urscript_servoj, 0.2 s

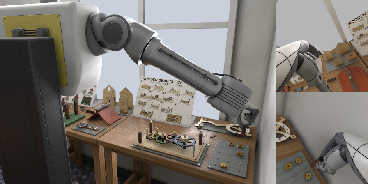R joints -3 63 -15 95 22 -75 93, 477 -690 150, 0 0 -100, 31 -95 0, 3, tips 16 37 134, 17 64 135, 7 48 68, -11 47 60. L joints 79 66 -88 123 47 -65 87, 649 201 370, 0 0 -100, -100 0 0, 104, tips 9 10 133, 25 -112 135, 6 -113 135, -11 -113 131. Torso joints 911. Base. Camera -565 -525 607, 90 32 -29, 33 -94 -2
servoj([-0.0455, 1.0911, -0.2588, 1.6612, 0.3798, -1.3084, 1.6155]) # right
rq_move(246) # right
set_thumb([0.016, 0.037, 0.134]) # right
set_index([0.017, 0.064, 0.135]) # right
set_middle([0.007, 0.048, 0.068]) # right
set_ring([-0.011, 0.047, 0.060]) # right
servoj([1.3863, 1.1572, -1.5389, 2.1413, 0.8138, -1.1427, 1.5271]) # left
rq_move(0) # left
set_thumb([0.009, 0.010, 0.133]) # left
set_index([0.025, -0.112, 0.135]) # left
set_middle([0.006, -0.113, 0.135]) # left
set_ring([-0.011, -0.113, 0.131]) # left
set_torso([0.911])
set_base([0.000, 0.000, 0.0000])

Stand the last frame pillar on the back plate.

servoj([-0.1966, 1.1576, -0.2306, 1.8624, 0.3668, -1.2239, 1.5609]) # right
rq_move(255) # right
set_thumb([0.016, 0.050, 0.130]) # right
set_index([0.019, 0.051, 0.130]) # right
servoj([1.3851, 1.1578, -1.5393, 2.1430, 0.8110, -1.1432, 1.5289]) # left
set_base([0.000, 0.000, 0.0004])
